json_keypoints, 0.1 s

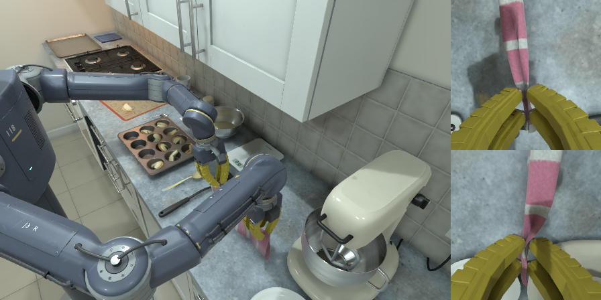R 725 -292 1031, 6 3 -100, 90 42 7, 3. L 634 -91 1037, 17 -23 -96, -91 -42 -6, 3. Camera 538 -737 1719, 14 76 -64, 98 -18 1
{"right": {"points": [717.7, -295.7, 1150.4, 715.1, -297.1, 1029.9, 735.7, -287.5, 1031.5]}, "left": {"points": [613.1, -64.2, 1152.0, 623.3, -96.1, 1036.2, 644.1, -86.5, 1037.7]}}

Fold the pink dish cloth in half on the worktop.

{"right": {"points": [677.1, -315.9, 1121.9, 683.1, -312.9, 1001.5, 705.6, -302.4, 1005.4]}, "left": {"points": [571.3, -84.4, 1124.1, 590.1, -112.4, 1008.2, 612.7, -101.9, 1012.1]}}
